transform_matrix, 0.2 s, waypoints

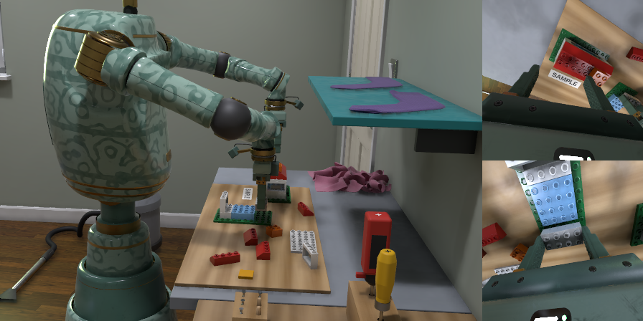R 410 -1 64, 1 0 -100, 2 100 0, 63. L 440 271 159, 0 1 -100, 24 -97 -1, 78. Base. Camera 432 -1426 551, -6 97 -25, 100 6 2
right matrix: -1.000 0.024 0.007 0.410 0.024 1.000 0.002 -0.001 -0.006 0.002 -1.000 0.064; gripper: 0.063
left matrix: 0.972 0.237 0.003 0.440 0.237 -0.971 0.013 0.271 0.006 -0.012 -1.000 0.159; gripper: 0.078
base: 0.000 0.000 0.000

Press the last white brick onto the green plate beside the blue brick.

right matrix: -1.000 0.016 0.007 0.410 0.016 1.000 0.007 -0.002 -0.007 0.007 -1.000 0.055; gripper: 0.053
left matrix: 0.974 0.225 0.003 0.439 0.225 -0.974 0.013 0.270 0.006 -0.012 -1.000 0.159
base: 0.000 0.001 0.001
